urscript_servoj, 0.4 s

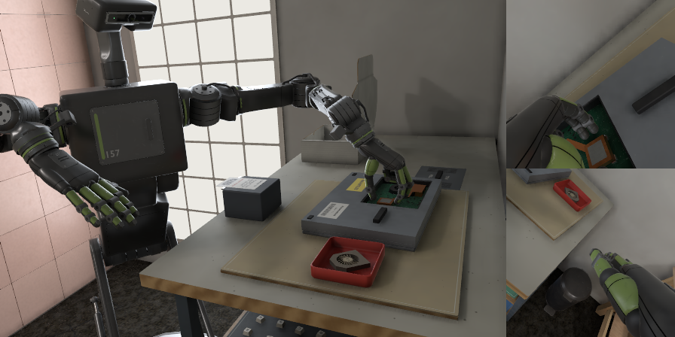R joints 98 57 -84 123 -93 66 -157, 418 -137 1004, -3 -3 -100, 70 71 -4, 29, tips 55 104 74, 27 143 97, 5 153 102, -17 145 98, -39 120 88. L joints 63 90 -67 107 58 -64 61, 439 519 910, 1 -1 -100, -81 -58 0, 43, tips 15 -18 124, 23 -75 126, 6 -76 125, -10 -40 66, -22 -39 60. Torso joints 371. Base. Camera 1193 -136 1290, -88 37 -29, 41 91 -8
servoj([1.7092, 0.9977, -1.4637, 2.1429, -1.6151, 1.1528, -2.7344]) # right
rq_move(177) # right
set_thumb([0.055, 0.104, 0.074]) # right
set_index([0.027, 0.143, 0.097]) # right
set_middle([0.005, 0.153, 0.102]) # right
set_ring([-0.017, 0.145, 0.098]) # right
set_little([-0.039, 0.120, 0.088]) # right
servoj([1.0999, 1.5790, -1.1774, 1.8666, 1.0055, -1.1185, 1.0633]) # left
rq_move(142) # left
set_thumb([0.015, -0.018, 0.124]) # left
set_index([0.023, -0.075, 0.126]) # left
set_middle([0.006, -0.076, 0.125]) # left
set_ring([-0.010, -0.040, 0.066]) # left
set_little([-0.022, -0.039, 0.060]) # left
set_torso([0.371])
set_base([0.000, 0.000, 0.0000])

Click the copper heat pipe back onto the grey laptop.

set_index([0.027, 0.144, 0.096]) # right
set_middle([0.004, 0.153, 0.102]) # right
set_ring([-0.018, 0.145, 0.098]) # right
set_little([-0.040, 0.123, 0.085]) # right
servoj([1.0830, 1.5792, -1.1900, 1.8669, 0.9881, -1.0918, 1.0828]) # left
rq_move(167) # left
set_thumb([0.015, -0.022, 0.124]) # left
set_index([0.023, -0.069, 0.126]) # left
set_middle([0.006, -0.071, 0.125]) # left
set_little([-0.021, -0.039, 0.060]) # left
set_base([0.000, 0.000, -0.0001])
